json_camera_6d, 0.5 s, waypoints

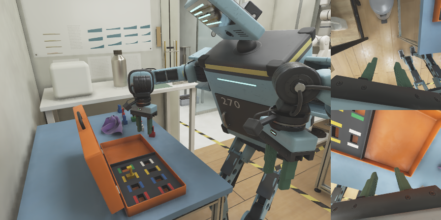R -93 89 907, 1 94 34, -87 -16 47, 44. L 244 144 448, 2 94 34, -11 -34 94, 44. Base. Camera 1293, -3 -94 -34
{"right": {"position": [-0.093, 0.089, 0.907], "rotation": [-0.498, 0.300, -0.814, -0.867, -0.157, 0.473], "gripper": 0.044}, "left": {"position": [0.244, 0.144, 0.448], "rotation": [-0.993, 0.061, -0.097, -0.112, -0.336, 0.935], "gripper": 0.044}, "base": [0.000, 0.000, 0.000]}

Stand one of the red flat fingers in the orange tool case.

{"right": {"position": [-0.070, 0.054, 1.034], "rotation": [-0.219, 0.340, -0.914, -0.975, -0.056, 0.213], "gripper": 0.050}, "left": {"position": [0.244, 0.144, 0.448], "rotation": [-0.993, 0.061, -0.097, -0.112, -0.335, 0.936], "gripper": 0.044}, "base": [0.000, 0.000, 0.000]}
